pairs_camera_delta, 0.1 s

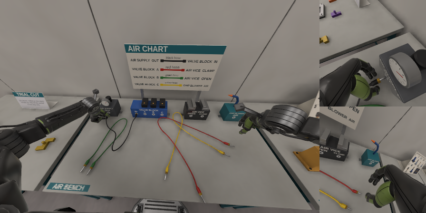R 390 103 503, 0 70 71, 54 -60 59, 28, tips 15 25 124, 24 68 126, 6 68 125, -10 40 66, -22 39 60. L -381 71 753, 37 36 86, 93 -22 -31, 26, tips 15 -26 124, 24 -67 125, 6 -67 125, -10 -40 66, -21 -39 59. Base. Camera 629, 0 -71 -70

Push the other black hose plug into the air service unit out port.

R: position x=+0 y=+0 z=+0 grip=+1 thumb thumb_x=+0 thumb_y=+0 thumb_z=+0 index index_x=+0 index_y=+0 index_z=+0 middle middle_x=+0 middle_y=+0 middle_z=+0 ring ring_x=+0 ring_y=+0 ring_z=+0 little little_x=+0 little_y=+0 little_z=+0 | L: position x=+1 y=+6 z=-4 rotation rx=+7.4 ry=-2.7 rz=-1.5 grip=+1 thumb thumb_x=+0 thumb_y=+0 thumb_z=+0 index index_x=+1 index_y=+0 index_z=+0 middle middle_x=+0 middle_y=+0 middle_z=+0 ring ring_x=+0 ring_y=+0 ring_z=+0 little little_x=+0 little_y=+0 little_z=-1 | base forward=+0 left=+0 turn_left=+0.0
